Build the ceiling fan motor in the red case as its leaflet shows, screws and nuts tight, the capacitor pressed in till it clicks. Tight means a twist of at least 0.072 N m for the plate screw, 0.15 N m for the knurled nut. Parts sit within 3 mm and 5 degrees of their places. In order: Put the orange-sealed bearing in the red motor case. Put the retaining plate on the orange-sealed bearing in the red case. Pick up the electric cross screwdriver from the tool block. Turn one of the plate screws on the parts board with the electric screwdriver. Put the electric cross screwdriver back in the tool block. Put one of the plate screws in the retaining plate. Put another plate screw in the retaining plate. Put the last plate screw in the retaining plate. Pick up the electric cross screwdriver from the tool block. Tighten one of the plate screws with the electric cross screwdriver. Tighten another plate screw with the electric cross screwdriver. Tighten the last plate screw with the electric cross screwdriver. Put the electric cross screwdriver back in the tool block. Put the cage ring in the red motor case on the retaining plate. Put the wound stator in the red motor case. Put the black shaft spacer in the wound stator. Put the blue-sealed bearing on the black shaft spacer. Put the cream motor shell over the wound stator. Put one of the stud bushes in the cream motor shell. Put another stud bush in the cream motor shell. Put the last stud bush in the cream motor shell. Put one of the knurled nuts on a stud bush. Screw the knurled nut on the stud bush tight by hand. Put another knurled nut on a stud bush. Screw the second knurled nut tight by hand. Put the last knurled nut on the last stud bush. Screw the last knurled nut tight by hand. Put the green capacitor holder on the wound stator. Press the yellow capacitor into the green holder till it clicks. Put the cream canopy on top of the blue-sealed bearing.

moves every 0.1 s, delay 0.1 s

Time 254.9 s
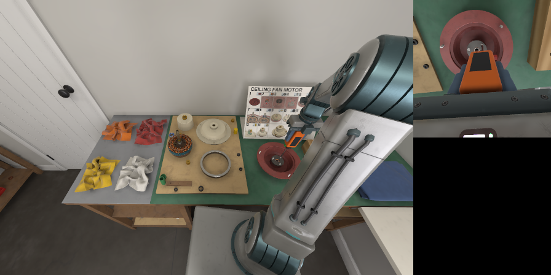C550 R593631359501600502600499493042e555525295

hold
R500500500
R500501500
R500502500
R500503500
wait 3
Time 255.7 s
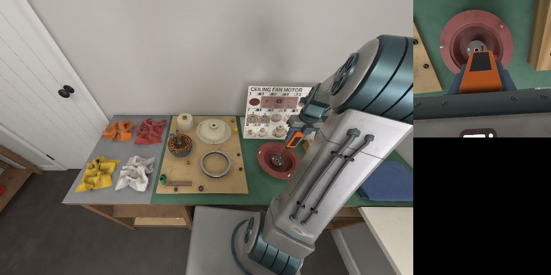C550 R593632359501600502600499493042e555525295

hold
hold
hold
hold
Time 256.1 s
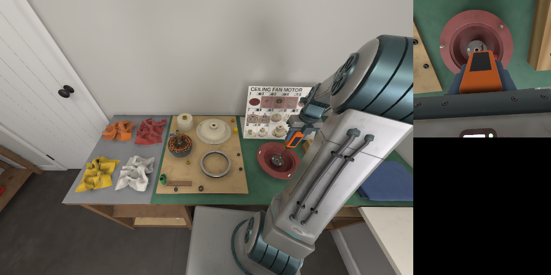C550 R593632359501600502600499493042e555525295

R500503500
hold
hold
hold
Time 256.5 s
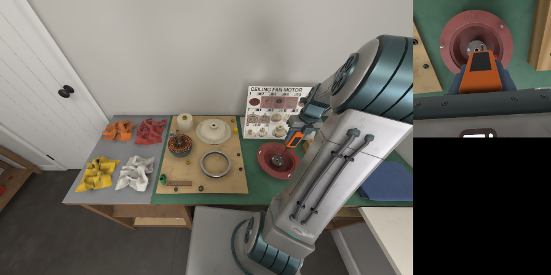C550 R593632359501600502600499493042e555525295

hold
hold
R500503500
hold
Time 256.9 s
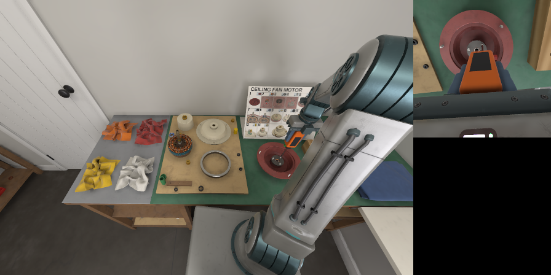C550 R593632359501600502600499493042e555525295

hold
R500499500
hold
hold
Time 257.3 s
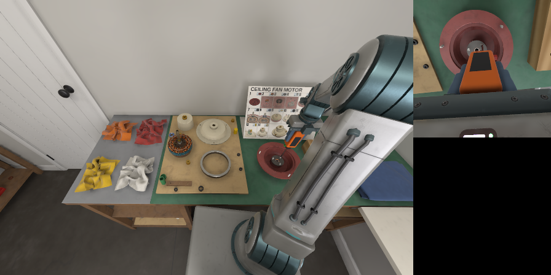C550 R593632359501600502600499493042e555525295

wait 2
R500500500
R500502500
R500504500
R500505500
hold
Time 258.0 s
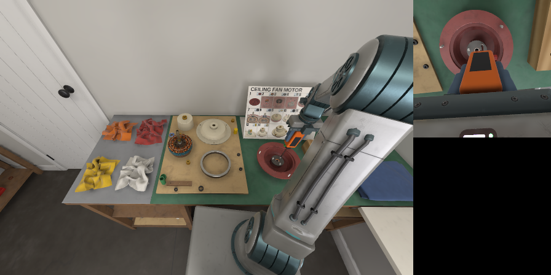C550 R593632359501600502600499493042e555525296

hold
hold
R500504500
hold
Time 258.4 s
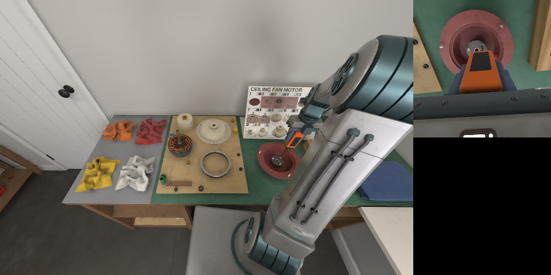C550 R593632359501600502600499493042e555525296

hold
R500505500
hold
hold
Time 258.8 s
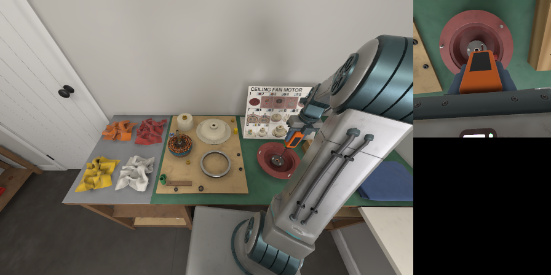C550 R593632359501600502600499493042e555525296

R500504499
hold
hold
R500505500
